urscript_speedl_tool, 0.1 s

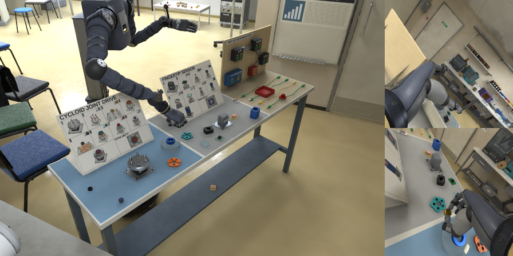R -73 882 1327, 0 99 13, 100 0 0, 8, tips 17 30 107, 18 61 107, 7 44 65, -10 42 58, -22 41 52. L -31 498 1864, 28 7 -96, -96 6 -28, 96, tips 15 12 123, 21 -106 124, 4 -106 125, -13 -107 122, -28 -104 102. Base. Camera 963, 1 56 83, 100 -1 0

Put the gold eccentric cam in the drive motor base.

speedl(in_tool([-0.172, -0.057, 0.020, -0.24, 0.32, 1.23]), a=5) # right
rq_move(244) # right
set_thumb([0.000, 0.000, 0.000]) # right
set_index([0.000, 0.000, 0.000]) # right
set_middle([0.000, 0.000, 0.000]) # right
set_ring([0.000, 0.000, 0.000]) # right
set_little([0.000, 0.000, 0.000]) # right
speedl(in_tool([0.000, 0.000, 0.000, 0.00, 0.00, 0.00]), a=5) # left
rq_move(0) # left
set_thumb([0.000, 0.000, 0.000]) # left
set_index([0.000, 0.000, 0.000]) # left
set_middle([0.000, 0.000, 0.000]) # left
set_ring([0.000, 0.000, 0.000]) # left
set_little([0.000, 0.000, 0.000]) # left
set_base([0.000, 0.000, 0.00])
